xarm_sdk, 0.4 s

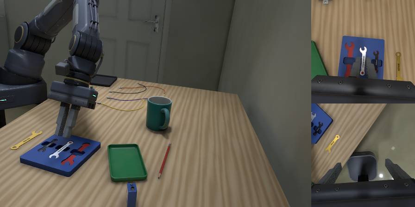R 485 -52 186, 0 0 -100, 0 -100 0, 110. L 622 172 61, 29 -36 -89, -76 -65 1, 12. Camera 1228 23 386, -77 53 -36, 53 84 10
right.set_servo_cartesian([485.4, -51.7, 185.9, 179.9, 0.1, 0.0])
right.set_gripper_position(850)
left.set_servo_cartesian([621.8, 171.5, 61.0, 179.4, -27.5, -49.5])
left.set_gripper_position(94)

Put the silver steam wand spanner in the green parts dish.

right.set_servo_cartesian([485.2, -51.8, 186.0, 180.0, 0.1, 0.0])
left.set_servo_cartesian([622.2, 171.1, 52.4, 180.1, -27.7, -50.1])
